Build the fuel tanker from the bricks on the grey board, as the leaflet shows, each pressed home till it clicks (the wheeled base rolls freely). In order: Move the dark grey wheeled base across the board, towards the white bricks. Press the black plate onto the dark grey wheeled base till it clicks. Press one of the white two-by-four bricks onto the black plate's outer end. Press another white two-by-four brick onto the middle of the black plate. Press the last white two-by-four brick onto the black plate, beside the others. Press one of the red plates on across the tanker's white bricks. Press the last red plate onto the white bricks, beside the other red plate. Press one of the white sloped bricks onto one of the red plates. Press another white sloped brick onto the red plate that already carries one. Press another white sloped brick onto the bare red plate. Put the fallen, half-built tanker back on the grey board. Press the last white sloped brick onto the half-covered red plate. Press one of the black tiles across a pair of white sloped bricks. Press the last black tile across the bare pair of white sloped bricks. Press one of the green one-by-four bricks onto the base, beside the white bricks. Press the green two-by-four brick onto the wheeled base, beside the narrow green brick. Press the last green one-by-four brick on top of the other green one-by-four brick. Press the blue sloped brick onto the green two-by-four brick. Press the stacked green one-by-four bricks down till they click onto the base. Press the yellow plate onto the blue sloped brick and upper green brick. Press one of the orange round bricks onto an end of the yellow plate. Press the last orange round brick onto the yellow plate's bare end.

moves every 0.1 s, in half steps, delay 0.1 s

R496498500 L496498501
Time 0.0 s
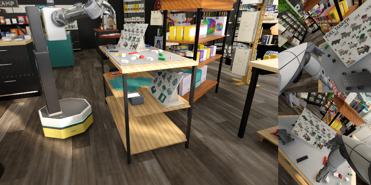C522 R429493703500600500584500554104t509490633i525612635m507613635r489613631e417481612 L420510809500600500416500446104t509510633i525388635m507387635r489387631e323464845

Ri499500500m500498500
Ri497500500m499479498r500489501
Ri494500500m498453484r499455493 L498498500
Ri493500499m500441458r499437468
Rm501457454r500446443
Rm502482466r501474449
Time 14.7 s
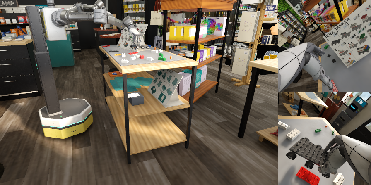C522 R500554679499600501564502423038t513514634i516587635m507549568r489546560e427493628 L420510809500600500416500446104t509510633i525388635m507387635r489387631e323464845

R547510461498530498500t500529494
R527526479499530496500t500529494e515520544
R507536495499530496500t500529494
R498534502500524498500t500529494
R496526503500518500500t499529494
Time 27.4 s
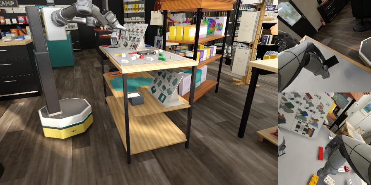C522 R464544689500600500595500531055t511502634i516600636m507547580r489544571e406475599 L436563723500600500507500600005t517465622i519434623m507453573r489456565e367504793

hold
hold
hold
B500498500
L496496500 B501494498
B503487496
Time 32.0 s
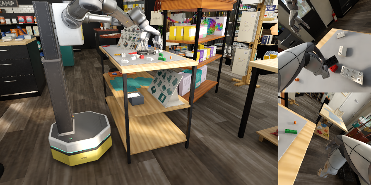C522 R526544553500600500600500506055t511502634i516600636m507547580r489544571e447475480 L509560637500600500496500600005t517464622i518434624m507452569r489454561e446500720

L504498609499478502500t500493497
L503498598502478501500
L501500580502478501500e468492540
L500504565500480500500e472490533
L499512542500482500500e480502521
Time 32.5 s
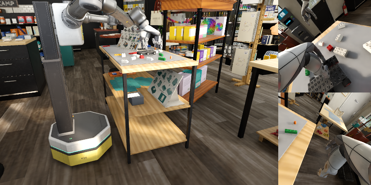C522 R526544553500600500600500506055t511502634i516600636m507547580r489544571e447474480 L511560664500600500475500597006t517464622i518434624m507451568r489453561e434500736

L499518521502488501500e489510509
L497514508502494501500
hold
hold
hold
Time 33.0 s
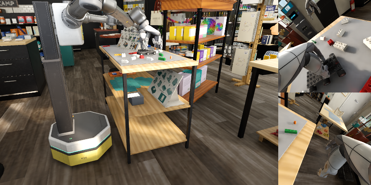C522 R526544553500600500600500506055t511502634i516600636m507547580r489544571e447475480 L511564670499600500466499594006t517464622i518434624m507451568r489453561e431500740

L499500504495498496500
L498502506491494495500
L498502506493496496500
L497502503
L498502499t500493498
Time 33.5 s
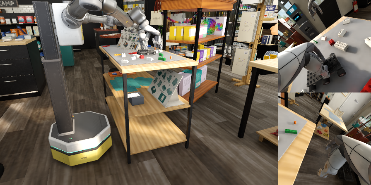C522 R526543553500600500600500506055t511502634i516600636m507547580r489544571e447475480 L511564671502600496464504593006t517464622i518434624m507451568r489453561e429502742

L498504499t500493498
L498506499t500493498
L497508501t500493497
Lt500492498
Lt500493498
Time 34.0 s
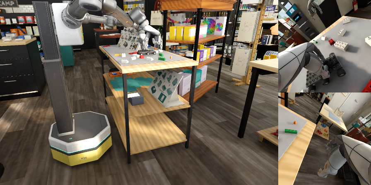C522 R526543553500600500600500506055t511502634i516600636m507547580r489544571e447475480 L511565671502600496464504593006t517465622i518434624m507451568r489453561e429503741

Lt500492498
Lt500492498
L496506501t500492498
Lt500492498
Lt500492498
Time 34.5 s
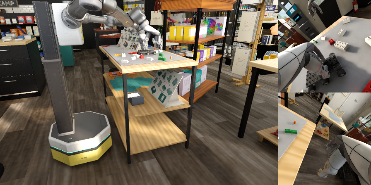C522 R526544553500600500600500506055t511502634i516600636m507547580r489544571e447475480 L511566671502600496464504593006t517465622i518434624m507451568r489453561e429503741

Lt500492498
Lt500495499i501506498
L497500501t500498499i500502499
L497496501t500501500i500499500
hold
L496494501t500502500i500498500
Lt500503500i500497500m500501502r500501502
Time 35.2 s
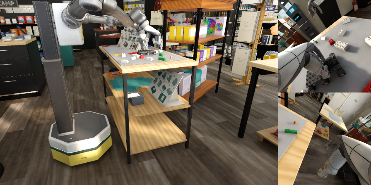C522 R526544553500600500600500506055t511502634i516600636m507547580r489544571e447475480 L511565671502600496464504593007t517465622i518434624m507451568r489453561e429503741

Lt499503500i499496500m500501506r500502505
L497498501r500501506
L497496501t500502500m500500507r500501506
L497492501504500501500m500500506r500501505
L498490499508500503500t500498500i500503500m500501506r500502505
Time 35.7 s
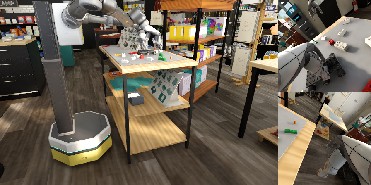C522 R526544553500600500600500506055t511502634i516600636m507547580r489544571e447475480 L511565671502600496464504593012t517469622i518429624m507452574r489455567e429502741

L501494498t501495500i501506500
L503498499
Lt501495500i501506500
Lt501495500i501506500
hold
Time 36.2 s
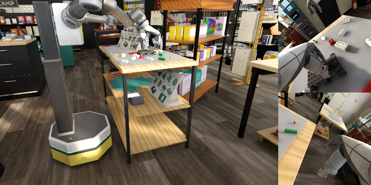C522 R526544553500600500600500506055t511502634i516600636m507547580r489544571e447475480 L512564670501600500464501593004t517464622i519435624m507454580r489457572e431501740

L497498501t500499500i500502499
Lt500499500
L497504501t500499500i500502499
L497510501t500496499i500505499m500499499r500500498
L497514501t500493498i501507497m500500496r500500497
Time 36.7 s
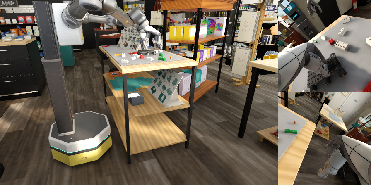C522 R526544553500600500600500506055t511502634i516600636m507547580r489544571e447475480 L512565670501600500464501593000t518460622i519440623m507453580r489457572e431501740

L497516501502500501500t500493498i501507497r500500497
L498518499t500501502i500496502m499500502r500500501
L498522499t499502502i499495502m499500502
L498528499m500500502
L496532499t499503503i498495503m500500501r500500501
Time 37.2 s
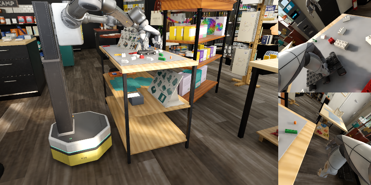C522 R525543553500600500600500506055t511502634i516600636m507547580r489544571e447475480 L512566671501600500464500593000t519458620i520444621m506453579r489457571e431502739

L496534499499500502500t499504503i499495503
L496538499t499502502i499498502
L496538499t499499501i500501501m500500497r500499497
Lt499496501i500502500r500500497
Lt500496501m500500496r500500497
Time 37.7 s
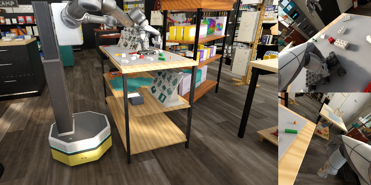C522 R525543553500600500600500506055t511502634i516600636m507547580r489544571e447475481 L513567671501600500463500593000t518459618i520445620m507453578r489456570e432503739

Lt500496502m500500497r500500497
Lt500496502m500500497r500500497
Lt500496502m500500497r500500497
L494532500t500496501r500500498e504510495
L494524500t499498502i499497502m500501500r500499500
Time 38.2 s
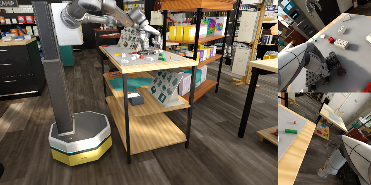C522 R525543553500600500600500506055t511502634i516600636m507547580r489544571e447475481 L513567671501600500463500593000t518459618i520446619m507453574r489457565e432503739

L496516501t499502503i498492504m500501503r500500504
L498504499t499505503i498488504m500502504r500500506
L498494499t499506503i498487504m500500502r500501506
L496484499t499508504i498487504m500500502r500500503
L496476501t499506504i498489504m500499502
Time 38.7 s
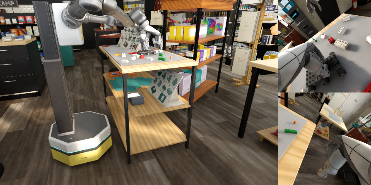C522 R526544553500600500600500506055t511502634i516600636m507547580r489544571e447475480 L513566671500600500464500593001t518463620i519437622m507455576r489457571e432502739

L496468501t499502502i499496502
L496468501t500499500i500502500m500498503
L497472501m500499502
L497478501
L497488501i500502499
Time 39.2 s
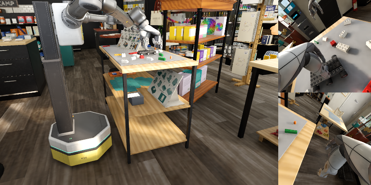C522 R526543553500600500600500506055t511502634i516600636m507547580r489544571e447474480 L512559671500600500464500593006t517465623i518432624m507453580r489457571e431498740

hold
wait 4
L498500499
hold
hold
hold
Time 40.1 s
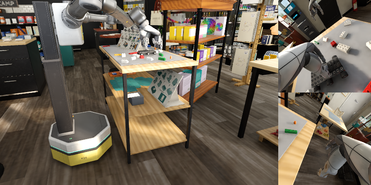C522 R526543553500600500600500506055t511502634i516600636m507547580r489544571e447474480 L513558670500600500464500593006t517465622i518433624m507453580r489457571e431498740

Lt500501501i500498502
Lt498508506i498489508
Lt495524512i497472512
Lt493537510i498465509
Lt494535504i500470503
hold
Li501491498
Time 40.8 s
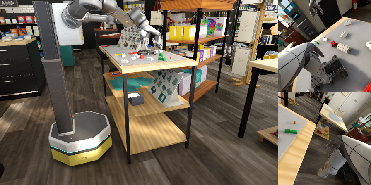C522 R526544553500600500600500506055t511502634i516600636m507547580r489544571e447474480 L513558670500600500464500593058t510499635i516396636m507453580r489457571e431498740

Lt499505499
hold
hold
hold
L492498493500496500500t501494501i500507501
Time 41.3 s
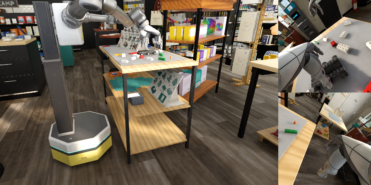C522 R526544553500600500600500506055t511502634i516600636m507547580r489544571e447474480 L513558670500600500464500593074t509511633i516388634m507453580r489457571e431498740

L484500484500490500500t502491501i500510501
L477500474500486500500t502489501i500512501e494490506
L470500465498482499500t502490500i500505500e496490505
L463500452498480499500t501497500i500505500
L459502446500480500500t501497500
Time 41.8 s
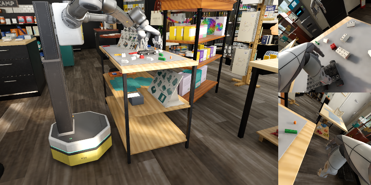C522 R526544553500600500600500506055t511502634i516600636m507547580r489544571e447474480 L508559664500600500453500588054t511497634i517400635m507453580r489457571e430496741

L458502442500482500500t500497500i500505500
L458504442498482499500t500499500i500501500
L462506450498480499500t500499500i500502500
L468510462500480500500i500499500
L480516477500484500500
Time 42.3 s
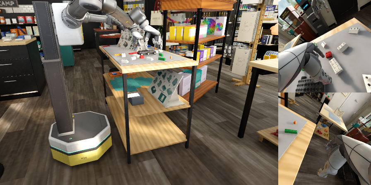C522 R526544553500600500600500506055t511502634i516600636m507547580r489544571e447474480 L498560649500600500438500578051t511496634i517404635m507453580r489457571e431499741

L490518491498488499500
L494512498
hold
hold
L497510501
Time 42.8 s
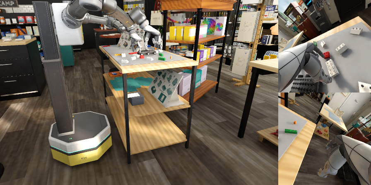C522 R526544553500600500600500506055t511502634i516600636m507547580r489544571e447474480 L496563647500600499432501574051t511495634i517403635m507453580r489457571e431504740

L497520501
L497528503502502501500
L497530503
L497526501
L497520501i500502500
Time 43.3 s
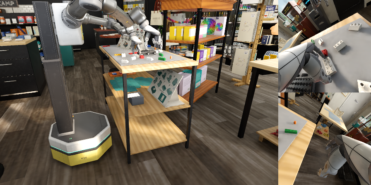C522 R526544553500600500600500506055t511502634i516600636m507547580r489544571e447474480 L496570647500600500433500574051t511495634i517403635m507453580r489457571e430508739

L497510501t501496500i500505500
L497504501t501493500i499509500
Lt502490500i500510500
Lt502490500i500511500
Lt500501500i500501500
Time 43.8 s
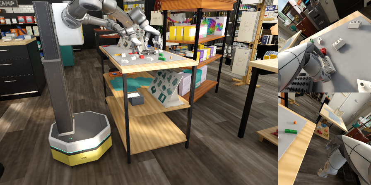C522 R526544553500600500600500506055t511502634i516600636m507547580r489544571e447474480 L496572647500600500433500574040t512489634i516412635m507453580r489457571e430510739

Lt500494500i501508500m500500499r500500499
Lt501484499i502517498m500500497r500500497
Lt501476497i502523496m500500496
Lt502476497r500500497
Lt502475496i502522496m500500497r500500497
Lt501476497m500500497r500500497
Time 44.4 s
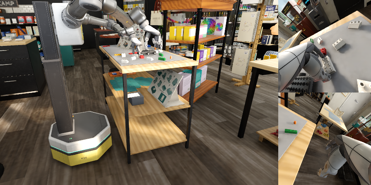C522 R526544553500600500600500506055t511502634i516600636m507547580r489544571e447474480 L496572647500600500433500574038t512488634i517414635m507453577r489457568e430510739

L497490501t501476497m500500497r500500497
L497478501t501476497m500500497r500499497
L501466509500506500500t501476497m500500497r500499497
L506460519500512500500t501476497m500500497r500499497e504452508
L513460536500518500500t502476497m500500497e501440511
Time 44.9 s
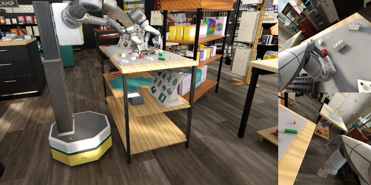C522 R526544553500600500600500506055t511502634i516600636m507547580r489544571e447474480 L496568647500600500434500575038t512488634i517414636m507453572r489456563e430507739

L522462549500522500500t502476497m500499498r500499498
L526466561500524500500t502476497m500499498
L527472564499526502500t502476497m500499499r500498499
L525478557499526502500t502476497m500499499
L520486549502524501500t502476497
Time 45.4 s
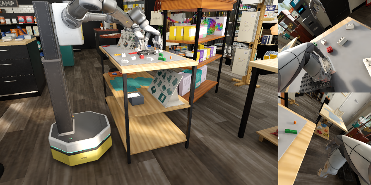C522 R526544553500600500600500506055t511502634i516600636m507547580r489544571e447474480 L502559661500600500451500587039t512488634i517414636m507452568r489454560e429493743

L509500530502520501500t502476497
L502512513500516500500t502476497
L499512504t502476497
Lt502476497
Lt502476497
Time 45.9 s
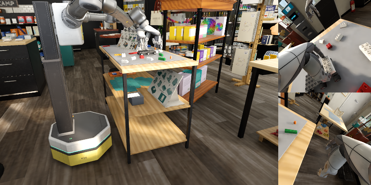C522 R526544553500600500600500506055t511502634i516600636m507547580r489544571e447474480 L506560668500600500465499594039t512488634i517414636m507451568r489453560e429494742

Lt502476497
L497498501t503476497
L499502502t503476497
L501504504t503476497
L501504504t503476497
L499502502t503476497
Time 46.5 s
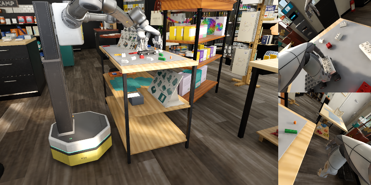C522 R526544553500600500600500506055t511502634i516600636m507547580r489544571e447474480 L506561668499600501465499594039t512488634i517414636m507451568r489453560e430495742

L497502501
L496504501
L496504501
L497504501
hold
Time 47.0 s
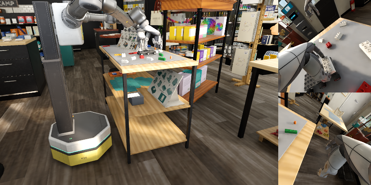C522 R526544553500600500600500506055t511502634i516600636m507547580r489544571e447474480 L506562668500600501465499594039t512488634i517414636m507451568r489453560e430495742

hold
hold
L497510501t504467494i502531493
L497516501t505465493i503533492
L496520501t505464492i503534491
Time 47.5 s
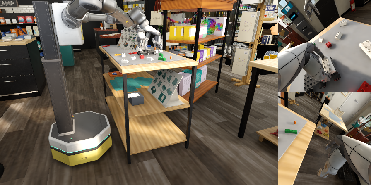C522 R526544553500600500600500506055t511502634i516600636m507547580r489544571e447474480 L506563668500600501465499594039t512488634i516415635m507451568r489453560e430496742

L496524501t505463492
L496524501t505464492
Lt503464492
Lt503463493
Lt503463493
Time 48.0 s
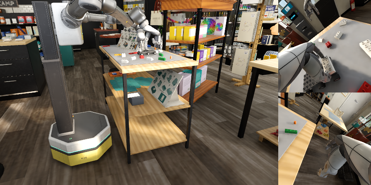C522 R526543553500600500600500506055t511502634i516600636m507547580r489544571e447475480 L506563668500600501465499594039t512489634i516416635m507451568r489453560e430497742

Lt503463493
Lt503463493
L495520503t503463493
L495514503t503463493
L497508503t502472496i503525495
L497504501t500490499i501509499
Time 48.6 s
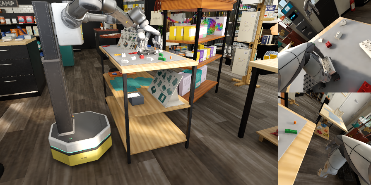C522 R526544553500600500600500506055t511502634i516600636m507547580r489544571e447475480 L506563668500600501466499594039t512489634i516416635m507451568r489453560e430497742

L496500501t500501500i500500501
L496498501i500499500
hold
L496498501t500500501i500500499
Lt500502500i500498500
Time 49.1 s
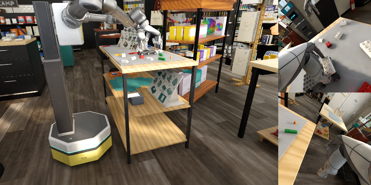C522 R526544553500600500600500506055t511502634i516600636m507547580r489544571e447474480 L507563668500600501465499594043t512492633i516414635m507451568r489453560e430496742

Lt499505500i500491500m500501504r500501503
Lt499505500i500490501m500501506r500503506
L497496501t499502500i500493500m500500506r500503507
Lt500499500m500500507r500502507e506494496
Lt500497500m500500506r500501505
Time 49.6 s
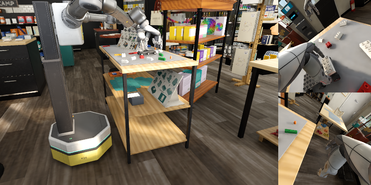C522 R526544553500600500600500506055t511502634i516600636m507547580r489544571e447474480 L506563668499600501465499594052t511496634i516404635m507452574r489456567e430496742

L497496501m500501505
L497484501r500500502
L499472502t500501500i501499500
L509464511501494498500
L524466523500488500500i500499500
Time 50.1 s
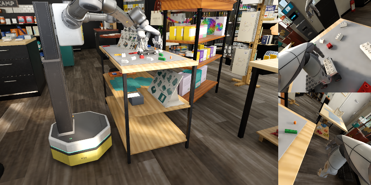C522 R526543553500600500600500506055t511502634i516600636m507547580r489544571e447475480 L507559668500600501465499594050t511494634i516404635m507453580r489457571e430494742

L546482540500484500500
L562502556500480500500
L576512569500476500500e523512476
L583514574501476498500e526512471
L580512571501476498500e531518464
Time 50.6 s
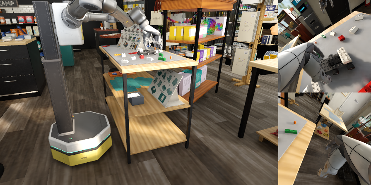C522 R526543553500600500600500506055t511502634i516600636m507547580r489544571e447474480 L523557682499600500449499586051t511495634i516403635m507453580r489457571e432493740

L569512565501476498500e528520465
L560508555501476496500e523510468
L545514542501478496500e525514470
L529518526501480498500
L514522515501486498500
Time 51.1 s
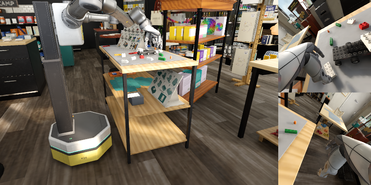C522 R526544553500600500600500506055t511502634i516600636m507547580r489544571e447475480 L539561696499600500432500573051t511495634i516403635m507453580r489457571e439497732

L502514507501492498500
L497504501
hold
hold
L497506501
L497516501
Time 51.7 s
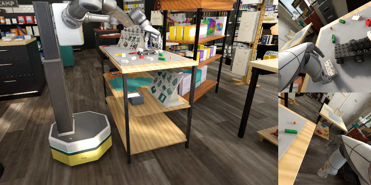C522 R526543553500600500600500506055t511502634i516600636m507547580r489544571e447475480 L541564697500600500428500570051t511495634i516403635m507453580r489457571e439498731

L496526501
L496528501503502499500
L497524501
L497516501t500498500i500503500
L496510501t501495500i500507500
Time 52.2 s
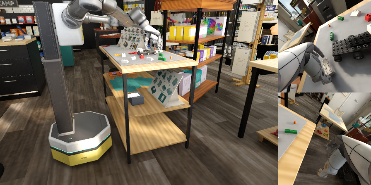C522 R526544553500600500600500506055t511502634i516600636m507547580r489544571e447475480 L541570697500600501429499570051t511495634i516403635m507453580r489457571e439502730

L496504501t501492500i500510500
Lt501490500i500511500
Lt502489500i500506500
Lt500498500
Lt500489499i501513499m500500498r500500498
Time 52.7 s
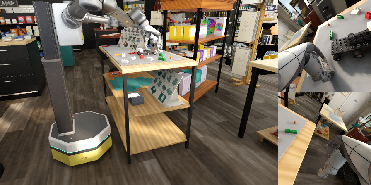C522 R526544553500600500600500506055t511502634i516600636m507547580r489544571e447475480 L541572697500600501429499570039t512487634i516411635m507453580r489457571e439503730

Lt501481498i503522497m500500496r500500497
Lt501477497i503524496r500500497
Lt501476496i502524496m500500497r500500497
Lt501476496m500500497r500500497
Lt501476496m500500497r500500497
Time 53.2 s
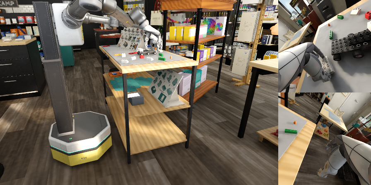C522 R526544553500600500600500506055t511502634i516600636m507547580r489544571e447475480 L541572697500600501429499570038t512487634i517414635m507453576r489457568e439503730

Lt501476497m500500497r500500497
Lt501477497m500500497r500499497
Lt501476497m500500497r500499497
Lt501476497m500500497r500499497
Lt501476497m500499497r500499498
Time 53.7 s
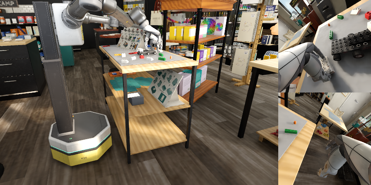C522 R526544553500600500600500506055t511502634i516600636m507547580r489544571e447475480 L541572697500600501429499570038t512487634i516414635m507453570r489456563e439503730

Lt501476496
Lt501476496m500499499r500498499
L496492501t501476496
L496484501t501476497
L492472497500502500500t501477497
